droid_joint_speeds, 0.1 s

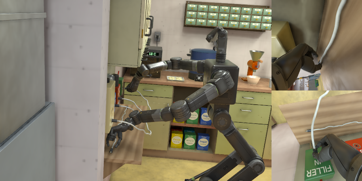R joints 86 49 -93 84 57 -66 -84, 621 -382 175, 69 -60 -39, -9 47 -88, 4, tips 16 33 124, 16 61 126, 7 45 62, -10 43 56, -22 42 51. L joints 60 31 -81 62 2 -67 44, 641 370 27, 8 74 -67, -99 2 -11, 16, tips 15 -25 125, 15 -69 125, 6 -43 74, -10 -41 66, -21 -40 60. Torso joints 297. Base. Camera 457 2012 794, 4 -97 -25, -100 -6 6

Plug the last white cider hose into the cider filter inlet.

[-0.01, 0.02, 0.00, 0.02, 0.00, 0.00, 0.00, 1.00, 0.000, 0.000, 0.000, 0.000, 0.000, 0.000, 0.000, 0.000, 0.000, 0.000, 0.000, 0.000, 0.000, 0.000, 0.000, 0.00, 0.00, 0.00, 0.00, 0.00, 0.00, 0.00, 0.83, 0.000, 0.000, 0.000, 0.000, 0.000, 0.000, 0.000, 0.000, 0.000, 0.000, 0.000, 0.000, 0.000, 0.000, 0.000, 0.000, 0.000, 0.000, 0.00]
